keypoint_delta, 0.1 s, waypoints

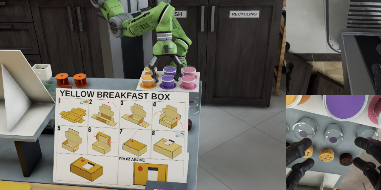R 56 690 1338, 0 95 -31, 100 3 9, 64, tips 19 -40 146, 18 40 147, -18 40 146, -18 -40 147. L 136 1006 1927, -14 97 21, -83 0 -56, 126, tips 18 74 147, 18 -74 147, -18 -74 147, -18 74 147. Base. Camera 1604, -3 50 87, 100 5 0

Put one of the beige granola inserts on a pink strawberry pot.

R493504475512504501501502513t500501500i500499500m500500500r500500500 L500500499499499501499499501 B500500500
